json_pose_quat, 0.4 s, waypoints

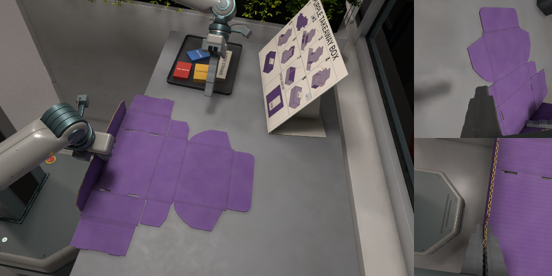R 400 -65 820, 1 34 -94, 100 0 1, 2. L 660 180 896, -2 -70 -71, -10 -71 70, 0. Base. Camera 721 -516 1565, -4 61 -79, 99 16 7
{"right": {"position": [0.400, -0.065, 0.820], "rotation": [0.120, -0.696, -0.697, -0.125], "gripper": 0.002}, "left": {"position": [0.660, 0.180, 0.896], "rotation": [0.378, 0.924, -0.051, 0.009], "gripper": 0.000}, "base": [0.000, 0.000, 0.000]}

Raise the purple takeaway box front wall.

{"right": {"position": [0.398, -0.065, 0.814], "rotation": [0.082, -0.688, -0.702, -0.166], "gripper": 0.000}, "left": {"position": [0.716, 0.153, 0.875], "rotation": [0.391, 0.900, -0.023, 0.193]}}
